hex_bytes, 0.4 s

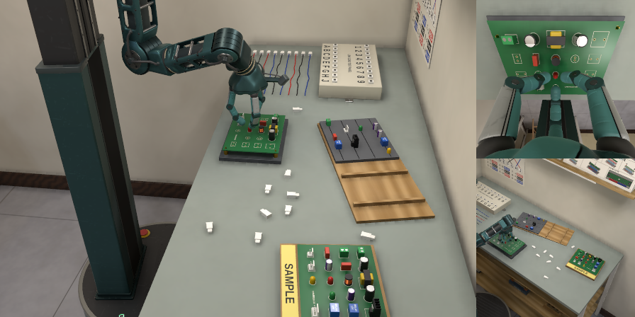R 5 650 1178, 0 100 0, -63 0 -77, 20, tips 0 -19 152, 16 9 153, -16 9 153. Base. Camera 715, -2 55 84, 100 4 0

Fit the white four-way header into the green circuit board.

9CB66B6CC7FD7F59E0E5E8008297F37CC7E57ED8317DD7ED800800800
